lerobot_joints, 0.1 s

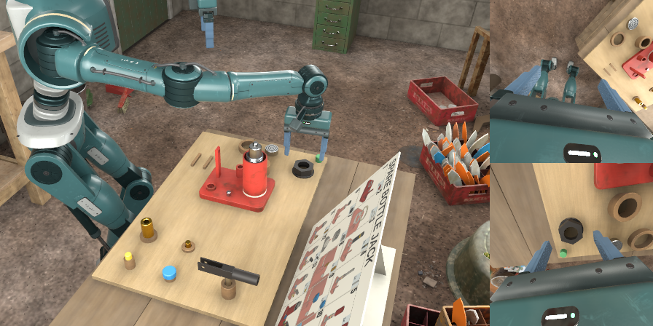R joints 84 31 -86 37 -93 86 -60, 624 -361 76, 0 0 -100, -91 40 1, 80. L joints 120 4 -98 82 -59 89 -105, 413 -54 287, 0 0 -100, 0 -100 0, 110. Torso joints 401. Base. Camera 296 -1338 828, 14 78 -61, 99 -17 0
{"right_j1.pos": 83.7, "right_j2.pos": 30.9, "right_j3.pos": -86.2, "right_j4.pos": 36.6, "right_j5.pos": -93.5, "right_j6.pos": 86.2, "right_j7.pos": -60.5, "right_grip.pos": 73, "left_j1.pos": 120.2, "left_j2.pos": 4.2, "left_j3.pos": -98.2, "left_j4.pos": 81.9, "left_j5.pos": -59.5, "left_j6.pos": 89.1, "left_j7.pos": -104.7, "left_grip.pos": 100, "t1.pos": 400.8, "forward.pos": 0.0, "left.pos": 0.0, "turn_left.pos": 0.0}

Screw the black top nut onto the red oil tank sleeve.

{"right_j1.pos": 82.7, "right_j2.pos": 31.0, "right_j3.pos": -86.2, "right_j4.pos": 36.7, "right_j5.pos": -93.6, "right_j6.pos": 84.7, "right_j7.pos": -57.1, "right_grip.pos": 73, "left_j1.pos": 120.1, "left_j2.pos": 4.2, "left_j3.pos": -98.2, "left_j4.pos": 81.9, "left_j5.pos": -59.5, "left_j6.pos": 89.1, "left_j7.pos": -104.7, "left_grip.pos": 100, "t1.pos": 400.9, "forward.pos": 0.0, "left.pos": 0.0, "turn_left.pos": 0.0}
